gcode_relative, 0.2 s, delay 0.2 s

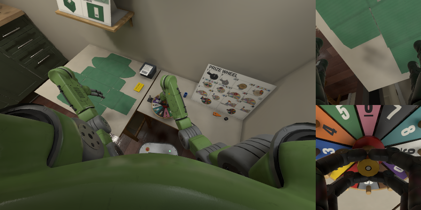R 462 -27 71, 1 -1 -100, -15 99 -1, 1, tips 19 -9 130, 18 8 129, -18 6 130, -18 -6 130. L 399 485 146, 0 0 -100, 64 -77 0, 126, tips 18 74 147, 18 -74 147, -18 -74 147, -18 74 147. Base. Camera 96 7 792, 43 3 -90, 8 -100 0

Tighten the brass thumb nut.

T1 G91 G1 X-0.2 Y-0.4 Z-0.9 A-0.4 B0.0 C-23.3 S0.0
